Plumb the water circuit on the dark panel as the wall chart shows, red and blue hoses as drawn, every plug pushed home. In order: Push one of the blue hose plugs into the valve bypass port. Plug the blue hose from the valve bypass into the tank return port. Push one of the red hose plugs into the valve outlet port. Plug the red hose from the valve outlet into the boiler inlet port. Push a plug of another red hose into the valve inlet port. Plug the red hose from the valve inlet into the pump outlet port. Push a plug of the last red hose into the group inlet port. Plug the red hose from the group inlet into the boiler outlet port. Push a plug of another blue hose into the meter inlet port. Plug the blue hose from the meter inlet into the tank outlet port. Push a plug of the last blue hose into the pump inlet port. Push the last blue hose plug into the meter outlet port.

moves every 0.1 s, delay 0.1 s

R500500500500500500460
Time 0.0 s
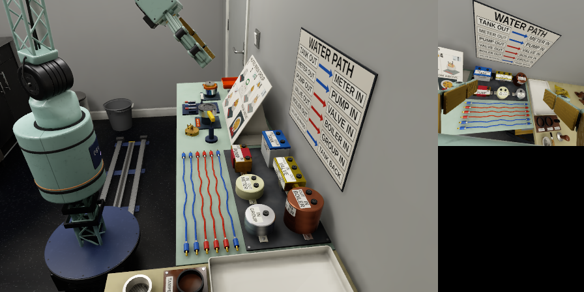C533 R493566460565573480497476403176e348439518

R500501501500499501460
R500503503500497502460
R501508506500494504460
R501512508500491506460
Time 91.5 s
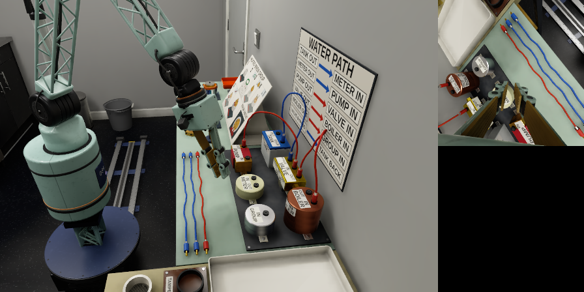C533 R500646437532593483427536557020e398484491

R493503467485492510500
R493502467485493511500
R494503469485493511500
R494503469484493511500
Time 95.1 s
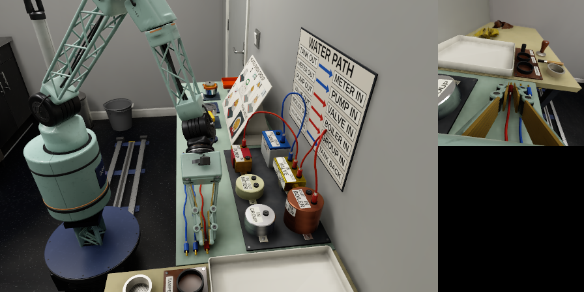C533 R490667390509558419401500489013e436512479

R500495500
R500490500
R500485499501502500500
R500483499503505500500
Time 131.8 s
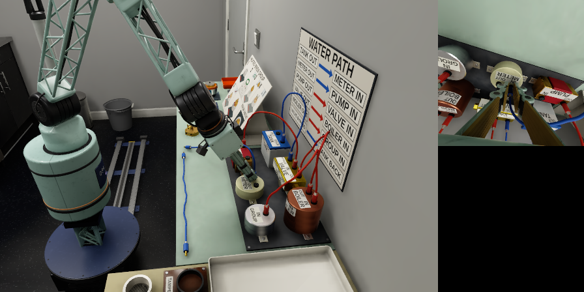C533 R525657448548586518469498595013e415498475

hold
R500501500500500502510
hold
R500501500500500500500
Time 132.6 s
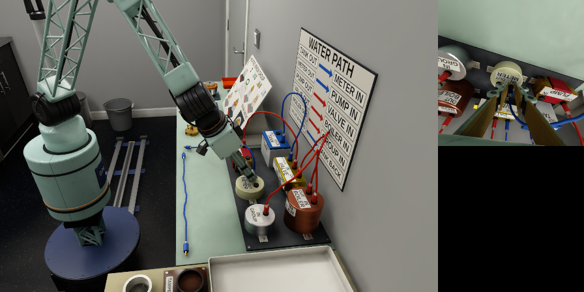C533 R524657448548586517470498595023e415498475

hold
hold
R499499500
R497496499
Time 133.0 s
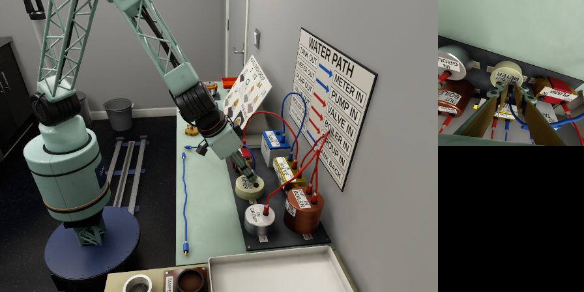C533 R524657448548586517470498595023e415498475

R494490498
R491484497
R485482498502502501500
R480483499504504503500
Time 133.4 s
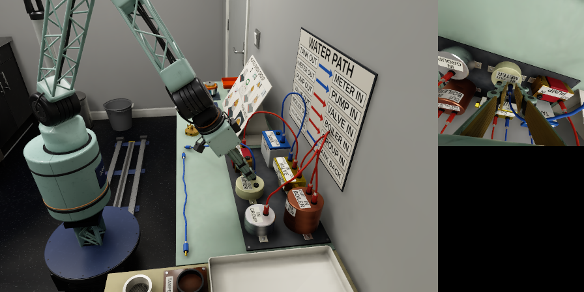C533 R522653447548586517470498595024e412495476

R475487502507506505500
R471492506509508507500
R467496511510509509500
R466498514511510510500
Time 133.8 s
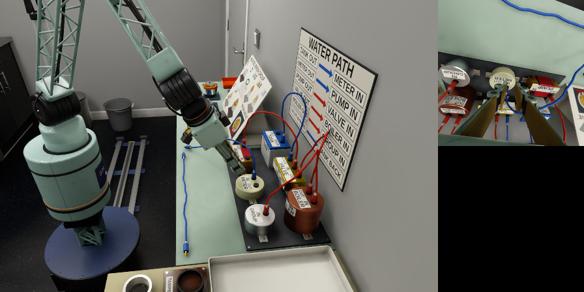C533 R512647448545587521479488597024e404490477

R466498518512510512500
R467499520512510513500
R469500523511510514500
R469499525511509514500
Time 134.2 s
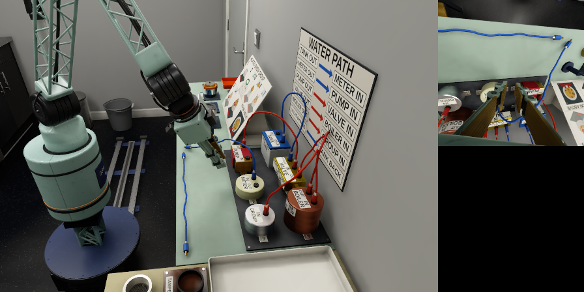C533 R498646455536589528497471596024e398487479

R471500526511508515500
R472500527510508516500
R474500529509507516500
R475500531509506517500
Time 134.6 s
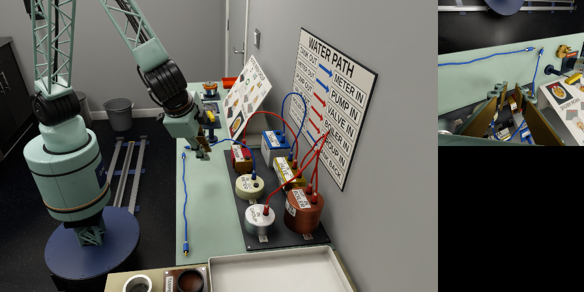C533 R485646466524590537518459589024e396486482

R477501531508506518500
R478501532507505519500
R480501534506504519500
R482502534505504520500
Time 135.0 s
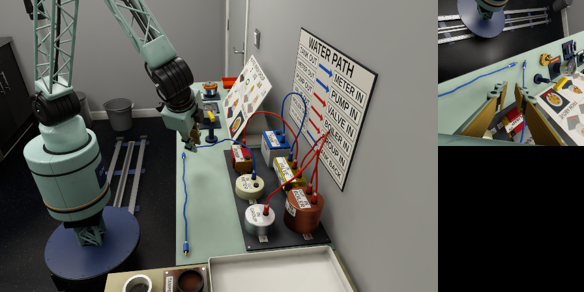C533 R475645479506590544537457582024e399486485

R485503534503503520500
R488503534502501520500
R491504535501500520500
R495506534499500520500
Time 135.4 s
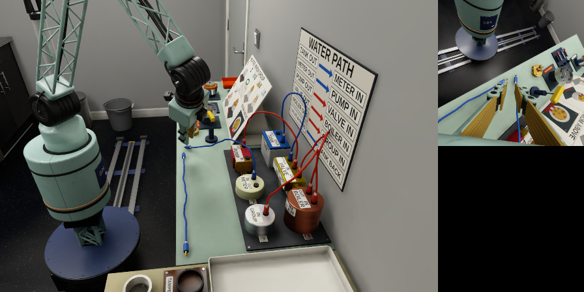C533 R468646493485587547552466579024e407489489

R500509530497500519500
R502512525497500519500
R503514518497501517500
R504516511497501514500
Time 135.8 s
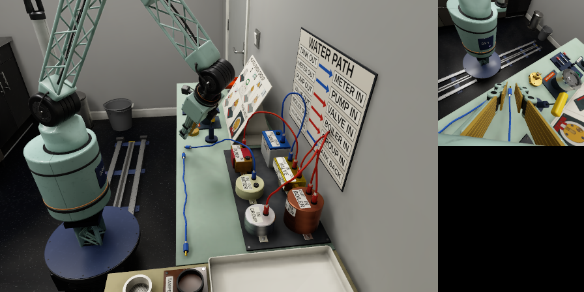C533 R467649506461581543559486580024e422496495

R502513505498501510500
R501510502498501507500
R499505500
hold
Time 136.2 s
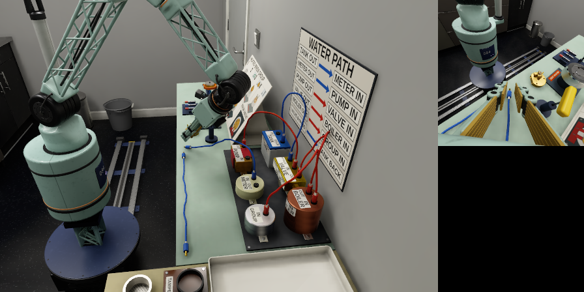C533 R468655509448576540561500579024e434505496

hold
hold
R500506500
R501512500
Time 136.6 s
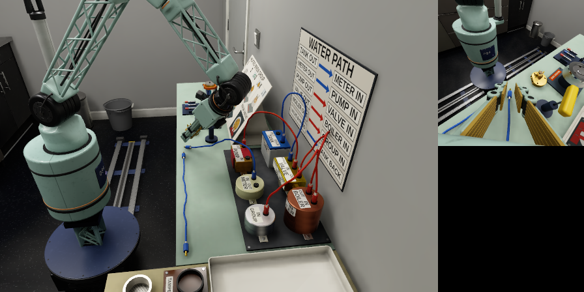C533 R468656509448575540561500579024e435505496

R501517500
R500517500500499500500
R500516500
R501512500
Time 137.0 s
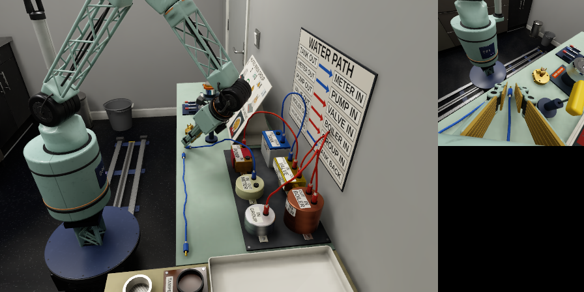C533 R468662509448575540561500579024e438508495

R500509500
R500506500
R500503500
hold
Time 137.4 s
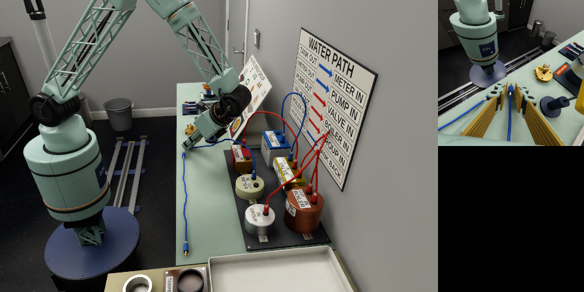C533 R468666509448575540561500580024e441511495

hold
R500500500500500500476
hold
hold
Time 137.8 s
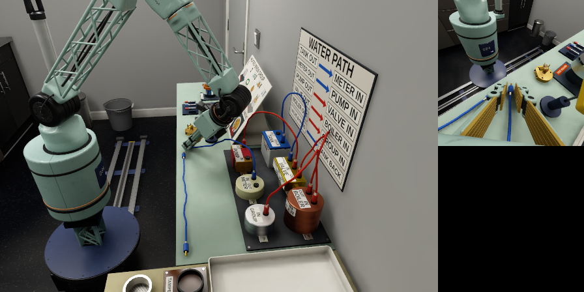C533 R468666509448575540561500579024e441511495

hold
hold
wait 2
R500497500
R500492500
